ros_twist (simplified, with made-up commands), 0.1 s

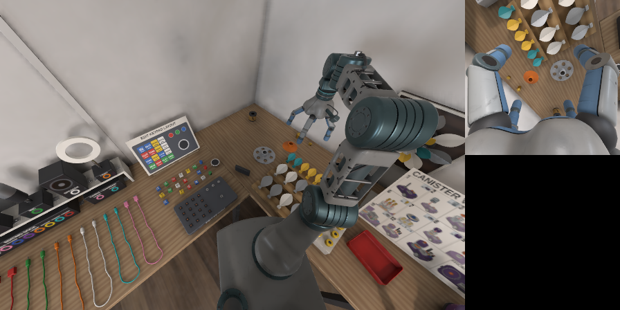R 474 -247 309, 0 0 -100, 71 71 0, 149, tips 0 -84 158, 84 0 157, 0 84 158, -84 0 158. Base. Head -8 52. Camera 15 153 781, 61 -9 -79, -14 -99 0

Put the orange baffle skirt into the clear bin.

twist: {linear: {x: 0.000, y: 0.000, z: 0.000}, angular: {x: 0.00, y: 0.00, z: 0.00}}
gripper: {position: 0.149}
thumb: {thumb_x: 0.000, thumb_y: 0.000, thumb_z: 0.000}
index: {index_x: 0.000, index_y: 0.000, index_z: 0.000}
middle: {middle_x: 0.000, middle_y: 0.000, middle_z: 0.000}
ring: {ring_x: 0.000, ring_y: 0.000, ring_z: 0.000}
cmd_vel: {linear: {x: 0.012, y: 0.000}, angular: {z: 0.10}}
head: {pan: 0.00, tilt: 0.00}
